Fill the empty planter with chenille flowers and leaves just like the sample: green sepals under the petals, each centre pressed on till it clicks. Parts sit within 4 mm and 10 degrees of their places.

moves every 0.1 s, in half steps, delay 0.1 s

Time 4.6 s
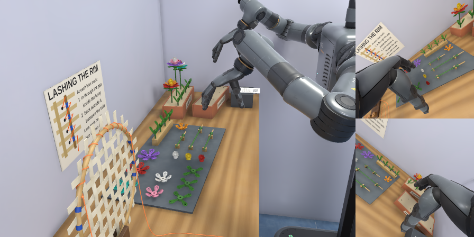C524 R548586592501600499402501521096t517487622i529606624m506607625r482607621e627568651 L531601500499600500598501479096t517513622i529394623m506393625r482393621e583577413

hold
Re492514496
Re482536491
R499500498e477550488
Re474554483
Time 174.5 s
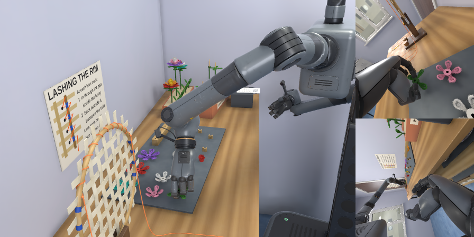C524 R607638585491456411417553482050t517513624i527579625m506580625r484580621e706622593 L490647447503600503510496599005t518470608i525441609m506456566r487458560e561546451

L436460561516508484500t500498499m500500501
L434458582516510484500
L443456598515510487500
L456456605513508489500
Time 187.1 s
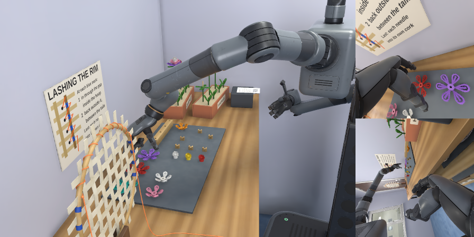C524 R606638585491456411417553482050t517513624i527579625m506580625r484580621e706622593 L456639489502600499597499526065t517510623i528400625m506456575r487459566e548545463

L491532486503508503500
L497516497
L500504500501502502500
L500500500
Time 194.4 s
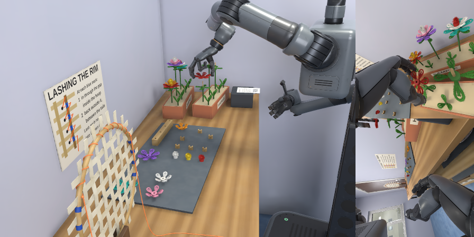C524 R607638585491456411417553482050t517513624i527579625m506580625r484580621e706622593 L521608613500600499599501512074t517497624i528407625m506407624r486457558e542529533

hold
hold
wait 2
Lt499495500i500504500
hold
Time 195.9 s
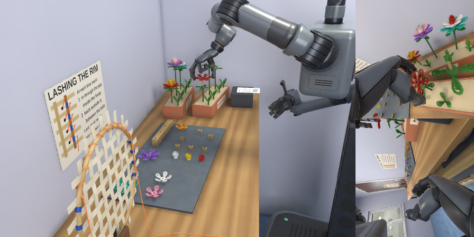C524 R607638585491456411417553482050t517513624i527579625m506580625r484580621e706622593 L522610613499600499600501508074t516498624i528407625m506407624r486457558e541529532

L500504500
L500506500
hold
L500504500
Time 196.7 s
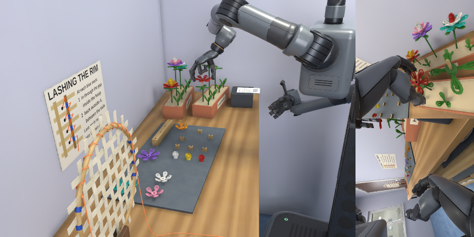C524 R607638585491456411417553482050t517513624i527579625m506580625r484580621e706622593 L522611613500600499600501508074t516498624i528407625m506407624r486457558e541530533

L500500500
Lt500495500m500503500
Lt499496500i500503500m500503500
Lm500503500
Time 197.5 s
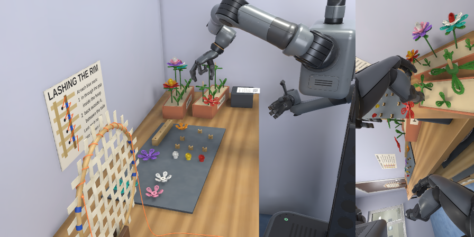C524 R607638585491456411417553482050t517513624i527579625m506580625r484580621e706622593 L522611613500600499600501508060t517489624i527413625m506413624r487458558e541530533

Lr500502507
Lr500500503
Lt500501500i500499500
hold
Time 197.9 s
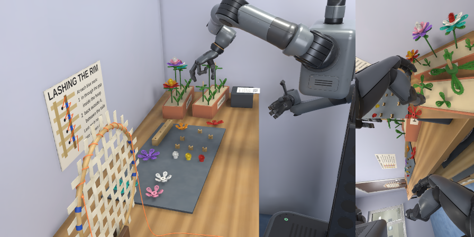C524 R607638585491456411417553482050t517513624i527579625m506580625r484580621e706622593 L522611613500600499600501508069t517496623i527411624m506410624r487460566e541530533

hold
hold
Lt500504500i500496500m500496500
Lt500509500i501491500m500490500
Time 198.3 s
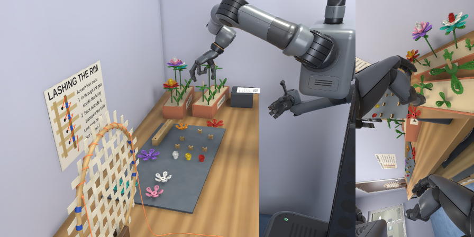C524 R607638585491456411417553482050t517513624i527579625m506580625r484580621e706622593 L522611613500600499600501508071t516497623i528409625m506409624r487460567e541530533

Lt500510500m500489500
Li501494500m500493500
Li500497500
hold
hold
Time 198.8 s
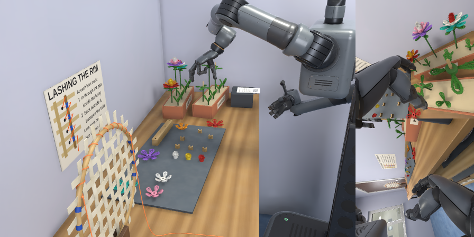C524 R607638585491456411417553482050t517513624i527579625m506580625r484580621e706622593 L522611613500600499600501508091t516507623i529399625m506399624r487460567e541530533

hold
L499478498t501502500i500499500m500498500
L501462496
L507470477498490501500i500498500m500498500
L512492454498480501500
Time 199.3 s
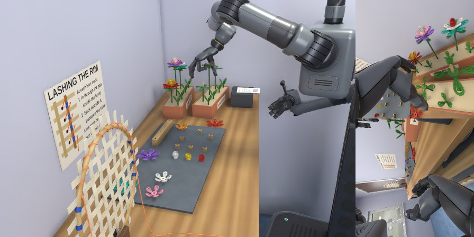C524 R607638585491456411417553482050t517513624i527579625m506580625r484580621e706622593 L522606611499600499599501511095t517509623i529398624m506398624r487460567e542527530

L517530436498478501500
L522564424498478501500
L522582419498480501500
L519586422498482501500
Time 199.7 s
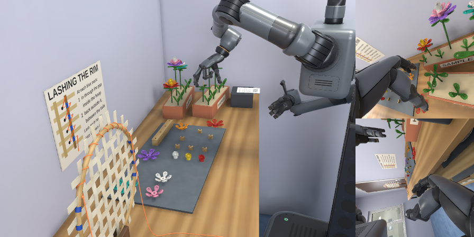C524 R607638585491456411417553482050t517513624i527579625m506580625r484580621e706622593 L527618595499600498596502527096t517509623i529397625m506397624r487460567e539529525

L518592427500480500500
L518592433500480500500
L514582447499482498500
L510570461499482498500e491532511
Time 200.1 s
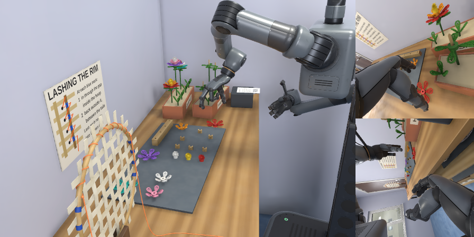C524 R607638585491456411417553482050t517513624i527579625m506580625r484580621e706622593 L530635582499600498592502539096t517509623i529397625m506397624r487460567e536535524

L505552477502484499500
L503534491503488501500
L501518497
L500506500500498500500
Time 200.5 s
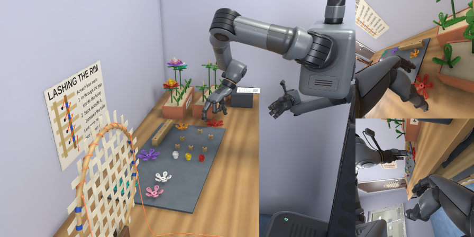C524 R607638585491456411417553482050t517513624i527579625m506580625r484580621e706622593 L531646578499600500587501548096t517509623i529397625m506397624r487460567e535541526

hold
hold
hold
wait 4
L501512497500502500500
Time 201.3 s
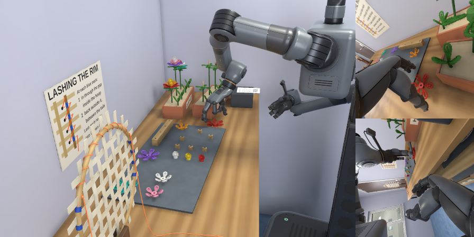C524 R607638585491456411417553482050t517513624i527579625m506580625r484580621e706622593 L531646578499600499587501549096t517509623i529397625m506397624r487460567e535542526

L501522497499506498500
L501526497
L499526498500502500500
L499520498
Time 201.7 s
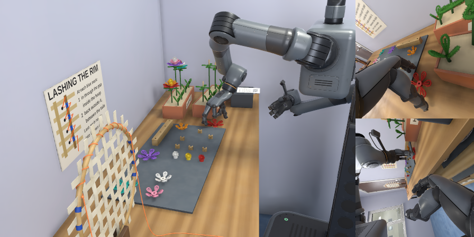C524 R607638585491456411417553482050t517513624i527579625m506580625r484580621e706622593 L531651577500600499589500546096t517509623i529397625m506397624r487460567e534545527

L500514500
hold
hold
hold
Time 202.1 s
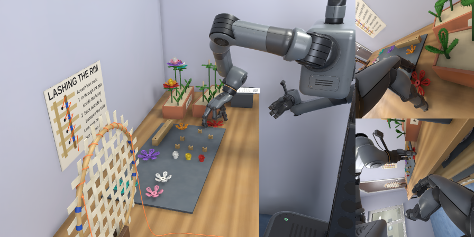C524 R607638585491456411417553482050t517513624i527579625m506580625r484580621e706622593 L531652577499600499589501546096t517509623i529397625m506396624r487460567e534546528

L497490499
L498472501
L500466500
L501472497
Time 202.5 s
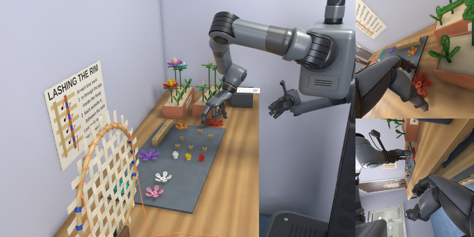C524 R606638585491456411417553482050t517513624i527579625m506580625r484580621e706622593 L531648578500600499589501546096t517509623i529397625m506397624r487460567e534544527

L502484499500502500500
hold
L498500501
hold
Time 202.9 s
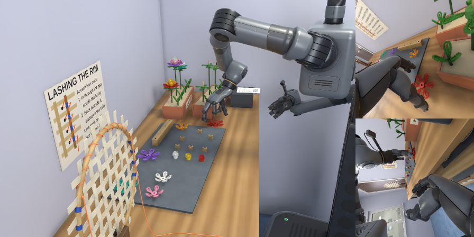C524 R607638585491456411417553482050t517513624i527579625m506580625r484580621e706622593 L531646577500600499589501545096t517509623i529397625m506397624r487460567e534541525

hold
hold
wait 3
L500512500500498500500
L501524502
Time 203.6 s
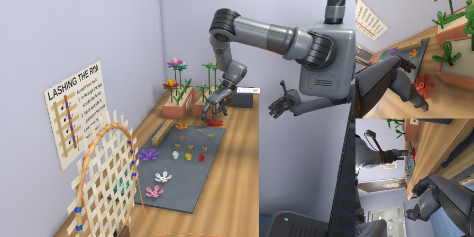C524 R607638585491456411417553482050t517513624i527579625m506580625r484580621e706622593 L531646577500600499589501545096t517509623i529397625m506397624r487460567e534542526

L501528502
L500526500
L500518500
L502512499
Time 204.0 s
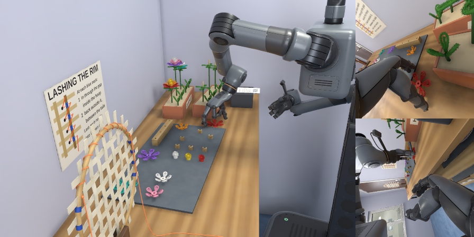C524 R607638585491456411417553482050t517513624i527579625m506580625r484580621e706622593 L531652578500600499589501546096t517509623i529397625m506397624r487460567e534545528

L502508499
hold
hold
L499490498
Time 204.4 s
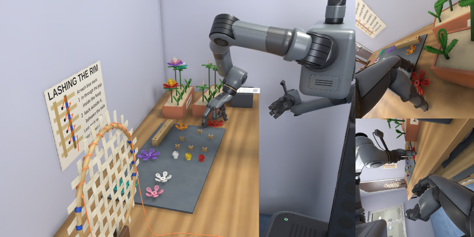C524 R607638585491456411417553482050t517513624i527579625m506580625r484580621e706622593 L531652578499600499589502546096t517509623i529397625m506396624r487460567e534546529

L499472498m500502501
L499466498m500501501
L499472498
L500484500m500499500
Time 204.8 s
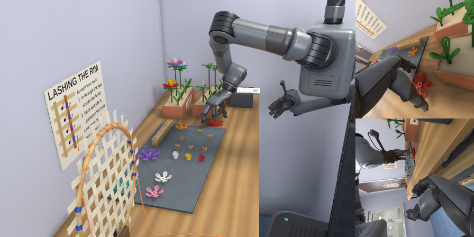C524 R607638585491456411417553482050t517513624i527579625m506580625r484580621e706622593 L531647577500600499589501546096t517509623i529397625m506397625r487460567e534542525

hold
hold
hold
hold
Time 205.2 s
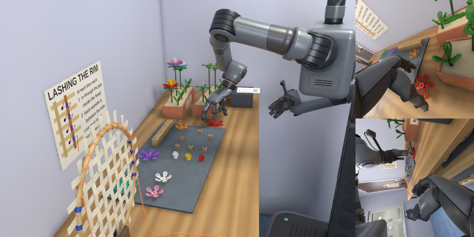C524 R607638585491456411417553482050t517513624i527579625m506580625r484580621e706622593 L531646577500600499589501546096t517509623i529397625m506397625r487460567e534541525

hold
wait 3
L502512499
L502524499
L500528500
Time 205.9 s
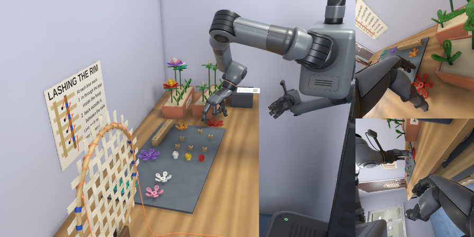C524 R607638585491456411417553482050t517513624i527579625m506580625r484580621e706622593 L531648577500600499589501546096t517509623i529397625m506397625r487460567e534543526

L500524500
L500518500
L500514500
hold
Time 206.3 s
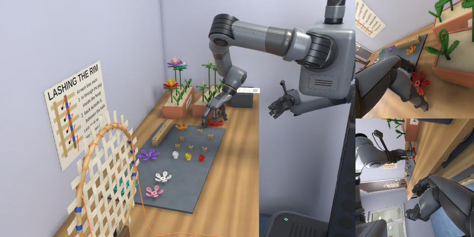C524 R607638585491456411417553482050t517513624i527579625m506580625r484580621e706622593 L531652578499600499589501546096t517509623i529397625m506396624r487460567e534546528

L499508498m500501500
hold
hold
L502488499m500501501
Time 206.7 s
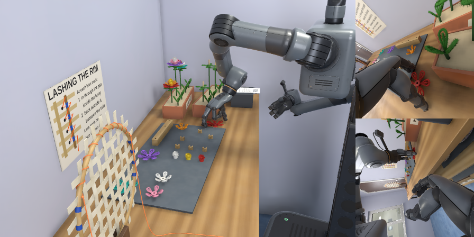C524 R607638585491456411417553482050t517513624i527579625m506580625r484580621e706622593 L531652577499600499589502546096t517509623i529397625m506397624r487460567e534546528

L502472499
L497468499
L499472498
L500484500
